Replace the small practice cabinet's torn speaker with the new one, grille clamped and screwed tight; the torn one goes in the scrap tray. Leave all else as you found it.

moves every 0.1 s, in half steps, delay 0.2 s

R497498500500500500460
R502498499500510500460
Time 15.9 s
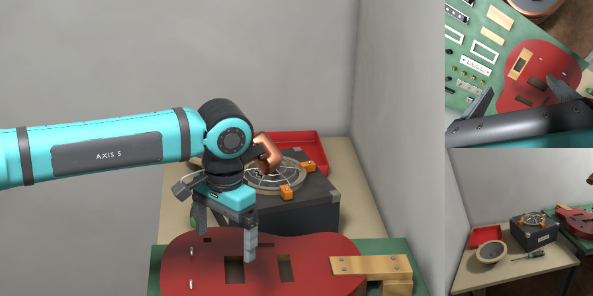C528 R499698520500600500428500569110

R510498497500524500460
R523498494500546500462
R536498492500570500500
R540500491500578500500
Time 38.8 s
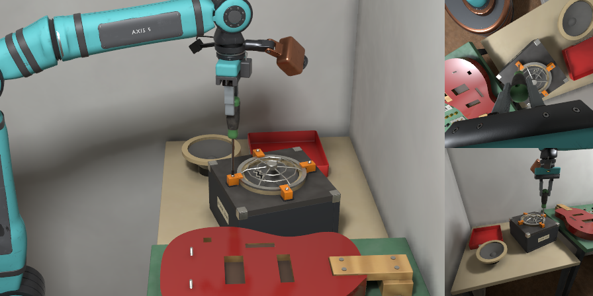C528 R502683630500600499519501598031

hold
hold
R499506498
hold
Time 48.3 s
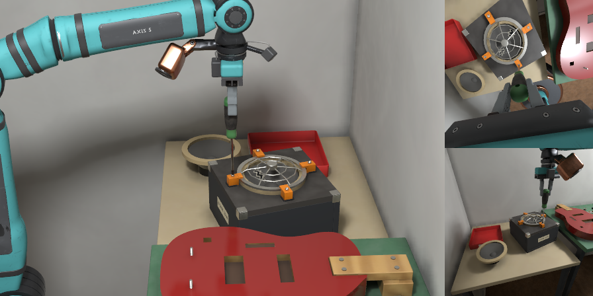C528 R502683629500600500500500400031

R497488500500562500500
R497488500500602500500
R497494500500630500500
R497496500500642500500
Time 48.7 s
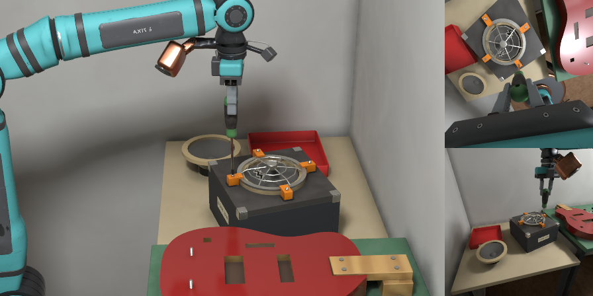C528 R502682629500600500488500401031

R496496498502646499500
R496496498502648499500
R494496499502650499500
R496498501500650500500
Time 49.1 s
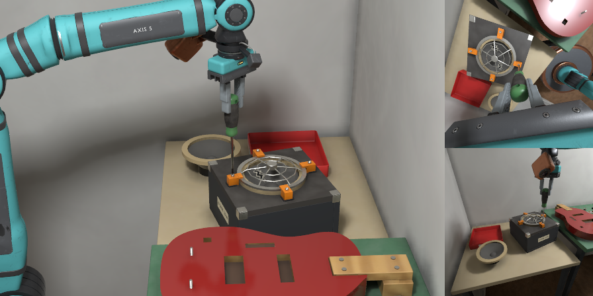C528 R502682629500600500425499433031

R496498501500650500500
R496498501500650500500
R496496501499650498500
R496496501499650498500
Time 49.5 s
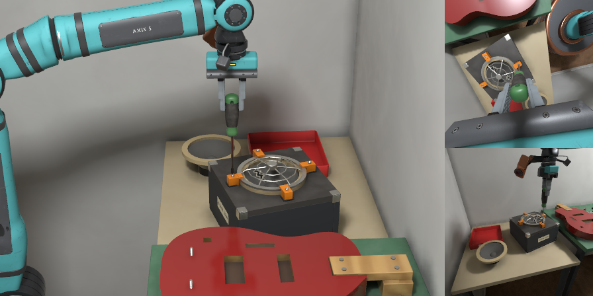C528 R502682629499600500400499509031

R496496501499650498500
R497498502499650498500
R498498501500650500500
R498498501500650500500
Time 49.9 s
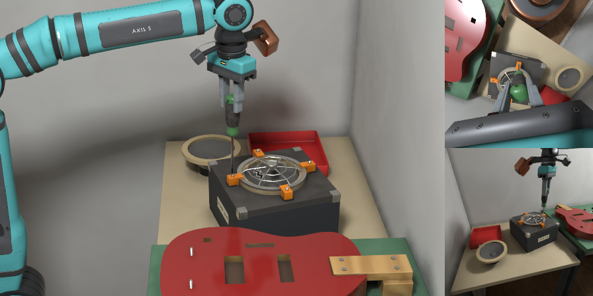C528 R501681629499600500438500578031

R498498501500650500500
R498496501497650500500
R497496502497650500500
R498496501498650501500
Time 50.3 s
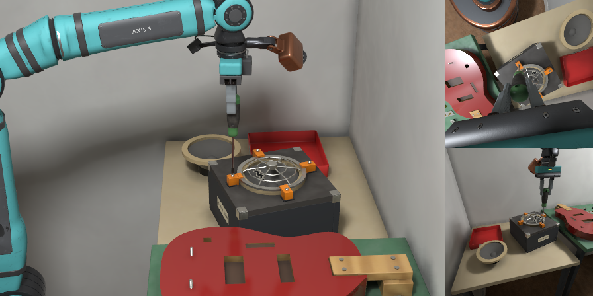C528 R502682629500600501515499599031

R498498501500650500500
R497498500500650500500
R497498500500646500500
R497502500498610501500
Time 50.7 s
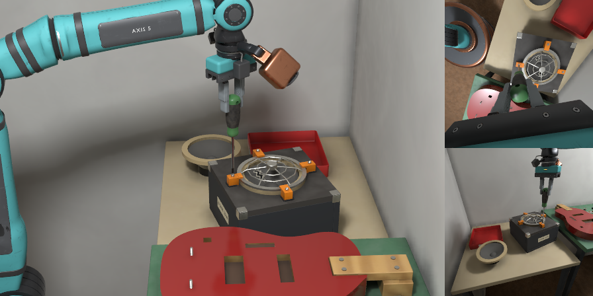C528 R502681630500600500582500557031

R498508501498560501500
R498510501498486501500
R497506500500422500500
R497502500500378500500
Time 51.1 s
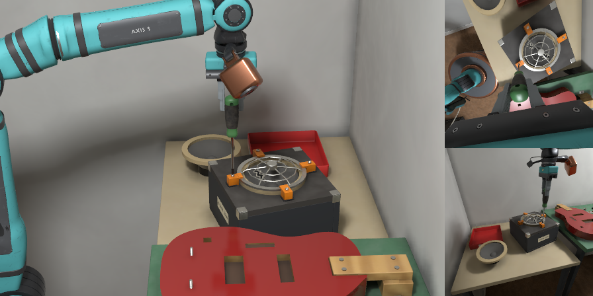C528 R502682630500600500600500496031

R496502498500358500500
R497502500500350500500
R496502498500346500500
R496502498500346500500
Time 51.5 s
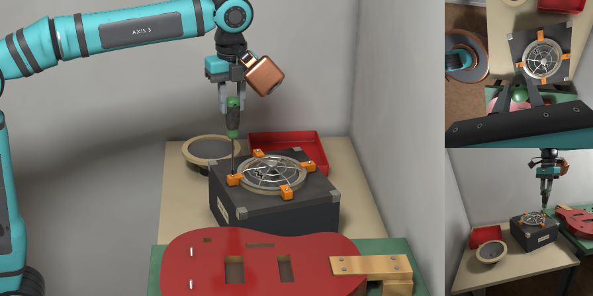C528 R502683630500600500590500545031

R496502498502346499500
R496502498500346500500
R498502497500346500500
R499502498501346502500
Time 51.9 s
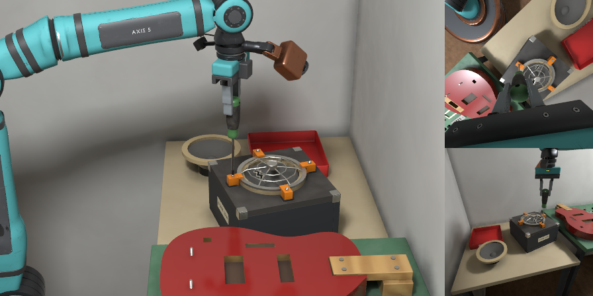C528 R502683630500600500528500596031

R499502498501346502500
R499502498501346502500
R499502498500344500500
R499502498500344500500
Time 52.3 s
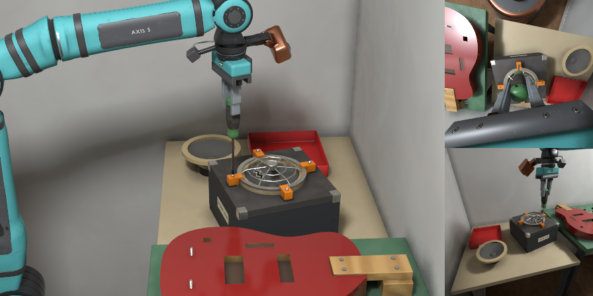C528 R502683629500600500448500586031

R499502498500344500500
R499502498500346500500
R499502498500346500500
R500502500500346500500
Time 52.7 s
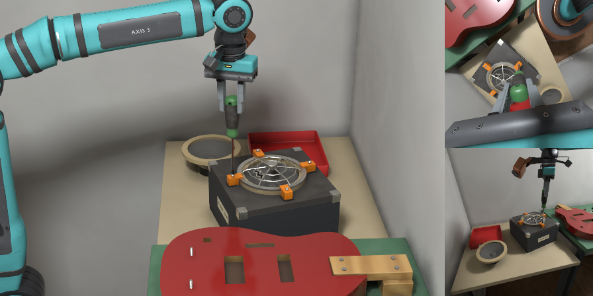C528 R502683629500600500402500519031

R500502500500346500500
R500502500498346501500
R500502500500346500500
R498502501500348500500
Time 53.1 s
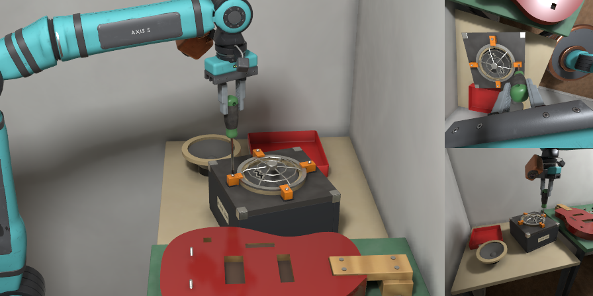C528 R502683629500600500420500440031

R498502501500382500500
R498502501500428500500
hold
R498502501500488500500
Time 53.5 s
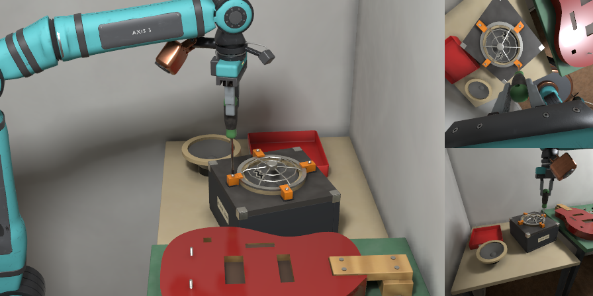C528 R502683629500600500486500401031

hold
hold
R497494500500508500500
R497488500500524500500
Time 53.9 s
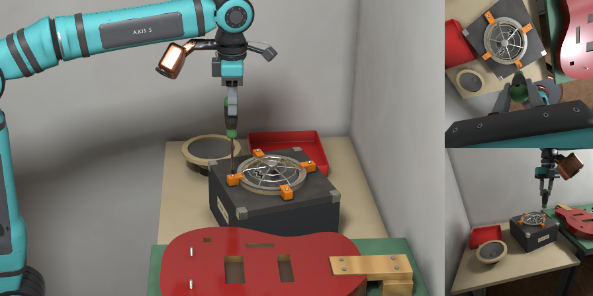C528 R502683629500600500500500400031

R497488500500562500500
R496488498500600500500
R496494498500630500500
R496496498500642500500
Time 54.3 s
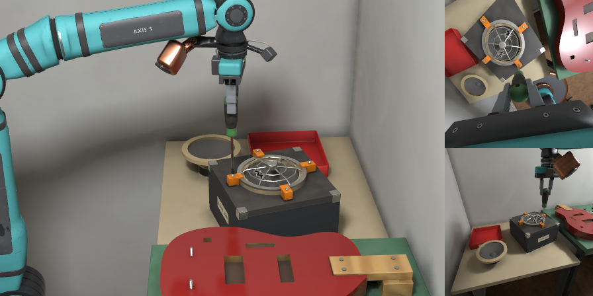C528 R502682629500600500482500402031

R496496501500648500500
R496496501502648499500
R496496501500650497500
R496498501499650498500
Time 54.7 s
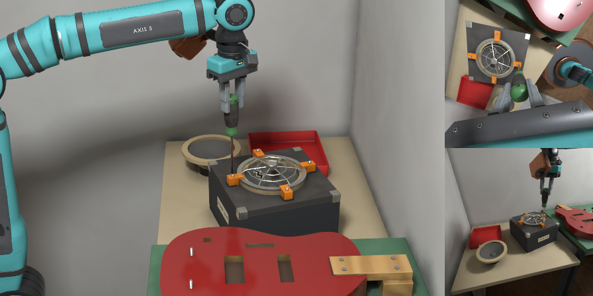C528 R502681629499600500419499441031

R496498501500650500500
R497498500500650500500
R497496500500650500500
R496496501499650498500
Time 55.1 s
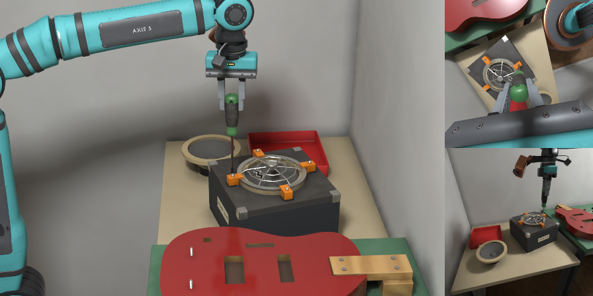C528 R502681629499600500402499519031

R496496501499650498500
R496498501499650498500
R496498501499650498500
R497498502499650498500
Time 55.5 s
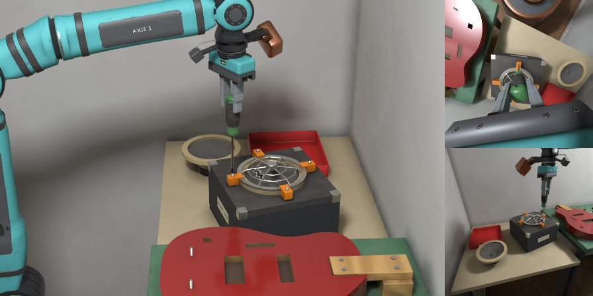C528 R502681629499600500446499584031

R498496501500650500500
R498496501500650500500
R498496501500650500500
R498498501498650501500
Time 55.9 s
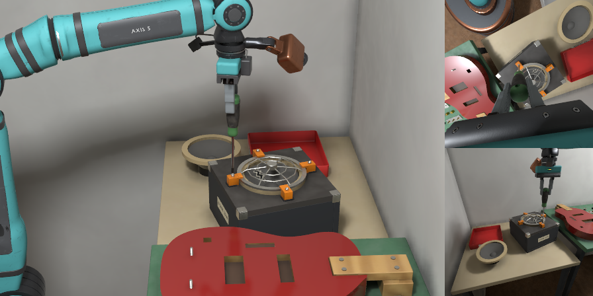C528 R501681629500600501525499597031

R498498501498650501500
R498498501498650501500
R498498501498644501500
R498502501500610500500
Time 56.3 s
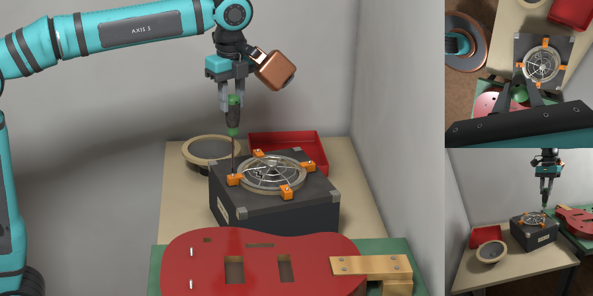C528 R502681630500600501588500548031

R497508500500560500500
R497510500500486500500
R497506500500422500500
R497502500500378500500
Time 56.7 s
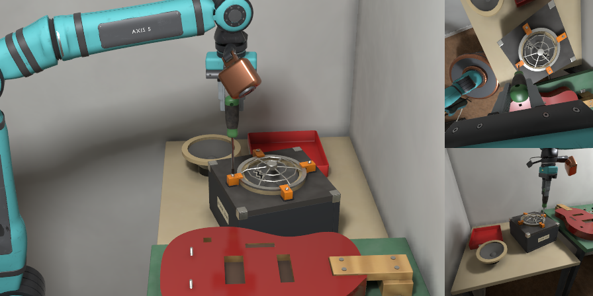C528 R502682630500600500600500495031

R497502500500358500500
R497502500500350500500
R496502498500348500500
R496502498500346500500
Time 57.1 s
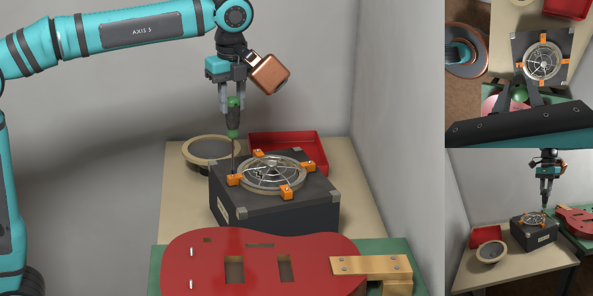C528 R502683630500600500585500553031

R496502498502346499500
R496502498500346500500
R496502498500346500500
R499502498500346500500
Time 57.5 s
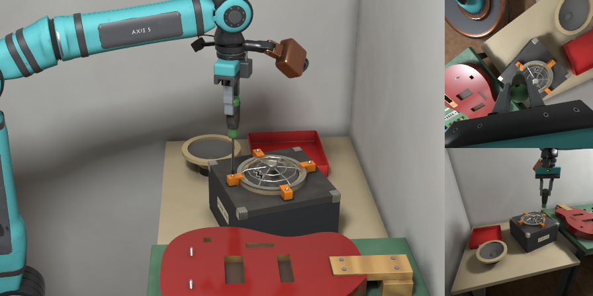C528 R502683629500600500518500598031

R498502497501344502500
R499502498501344502500
R499502498501344502500
R499502498500346500500
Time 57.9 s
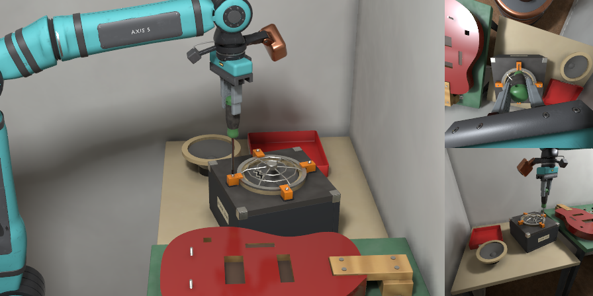C528 R501683629500600500440500580031

R499502498500346500500
R499502498500346500500
R500502500500346500500
R500502500500346500500
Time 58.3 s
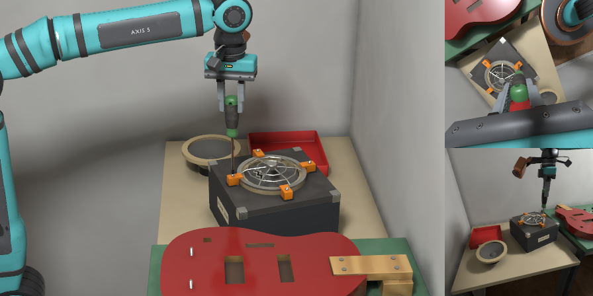C528 R502683629500600500400500509031

R500502500498346501500
R500502500500346500500
R500502500500344500500
R498502501500348500500
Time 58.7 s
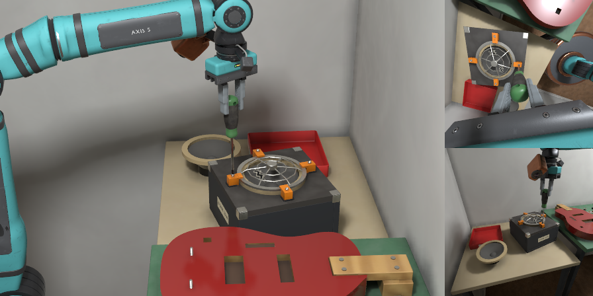C528 R502683629500600500426500433031

R498502501500382500500
R498502501500428500500
hold
hold
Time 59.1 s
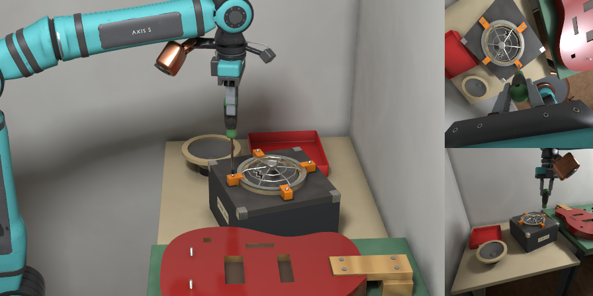C528 R502682629500600500491500400031

hold
hold
R498494501500508500500
R498488501500524500500
R497488500500562500500
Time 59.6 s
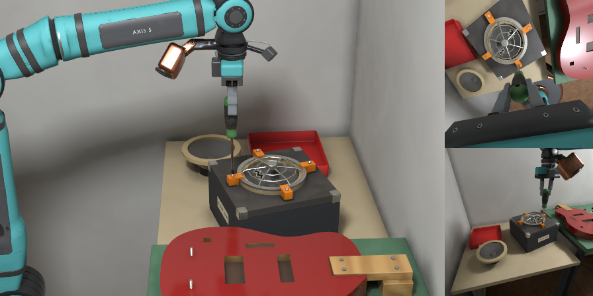C528 R502682629500600500500500400031

R494488499500600500500
R494492499500630500500
R497496500500642500500
R497498500500648500500
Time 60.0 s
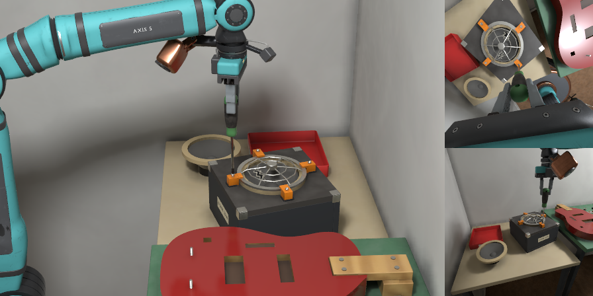C528 R502681629500600500474500403031

R497498500500648500500
R494496499502650499500
R494496499500650497500
R494496499499650498500
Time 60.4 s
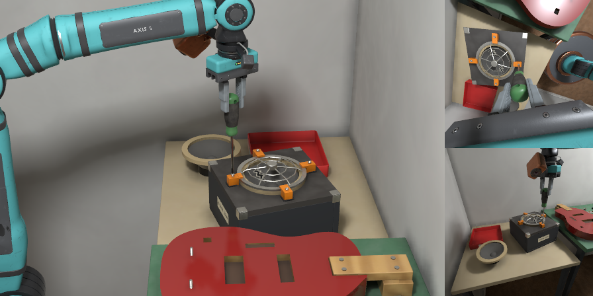C528 R502681629499600500413499450031

R496496501500650500500
R498498501500650500500
R498498501500650500500
R496498501499650498500
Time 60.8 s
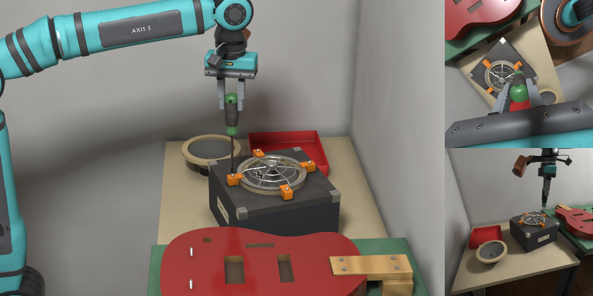C528 R502681629499600500404499529031

R496496501499650498500
R496496501499650498500
R497496502499650498500
R498498501500650500500
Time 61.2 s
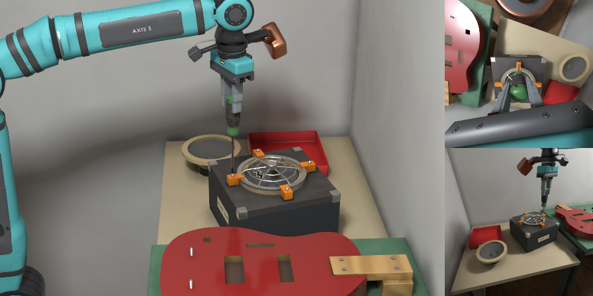C528 R502681629499600500455499589031

R498498501500650500500
R498498501500650500500
R498498501498650501500
R498496501498650501500
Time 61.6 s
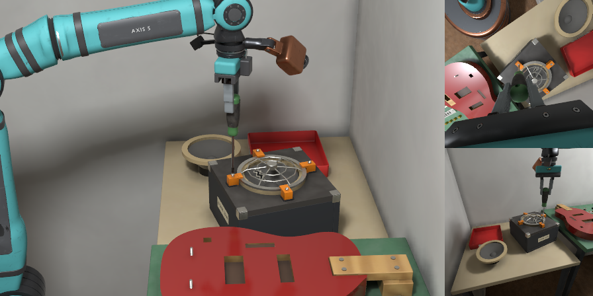C528 R502681629500600501535499594031

R498496501498650501500
R498498501498644501500
R498504501500608500500
R497510500500560500500
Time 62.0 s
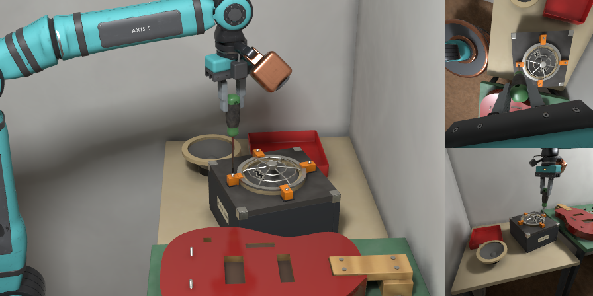C528 R502681630500600500592500539031

R497510500500486500500
R497504500500424500500
R497502500500378500500
R497502500500358500500
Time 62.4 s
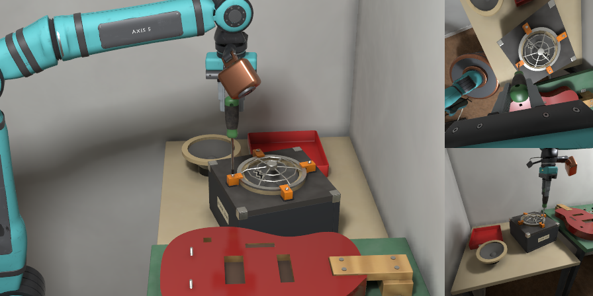C528 R502682630500600500600500498031

R497502500500350500500
R494502499502346499500
R496502498502346499500
R496502498502346499500
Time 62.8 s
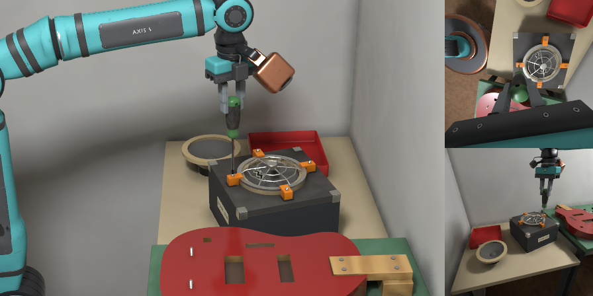C528 R502682630500600500579500562031

R496502498500346500500
R497500500500344500500
R499500498500344500500
R499502498500346500500
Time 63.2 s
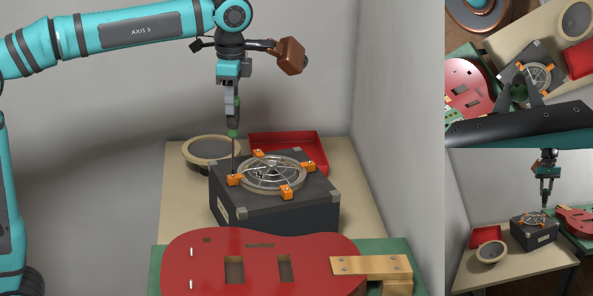C528 R501682629500600500508500600031

R499502498501346502500
R499502498502346499500
R499502498501344502500
R499502498500344500500
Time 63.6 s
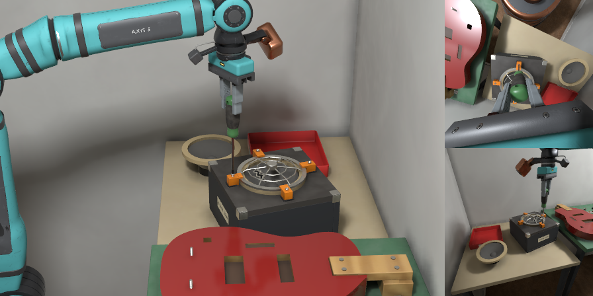C528 R501682629500600500432500573031

R499502498500346500500
R500502500500346500500
R500502500500346500500
R500502500500346500500
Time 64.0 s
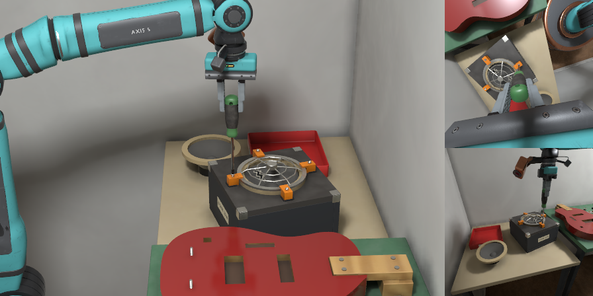C528 R502682629500600500400500498031

R500502500500346500500
R500502500500344500500
R500502503500348500500
R500502503500382500500
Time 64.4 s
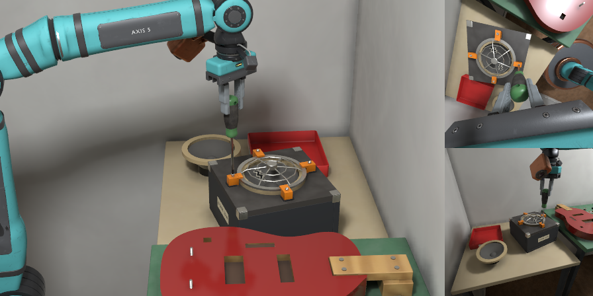C528 R502682629500600500433500425031

R498502501500428500500
hold
hold
hold
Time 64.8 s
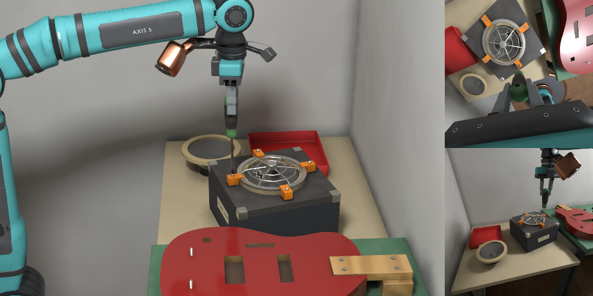C528 R502682629500600500495500400031

hold
R497494500500508500500
R497488500500524500500
R497488500500560500500
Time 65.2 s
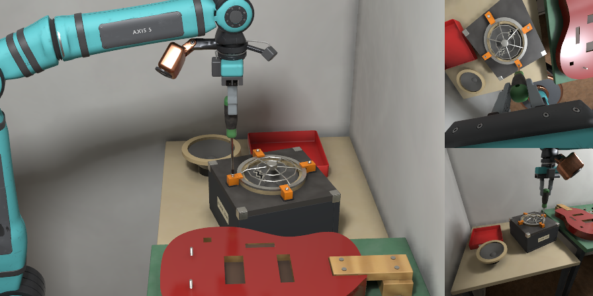C528 R502682629500600500500500400031

R496488501500596500500
R496494501500624500500
R497496500500638500500
R497496500500642500500
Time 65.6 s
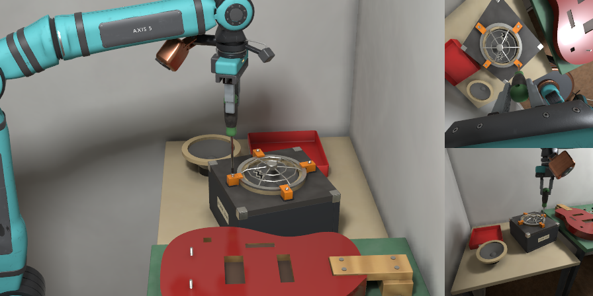C528 R502681629500600500467500406031

R496496498500644500500
R494496499502644499500
R494496499500644497500
R496498501500644497500
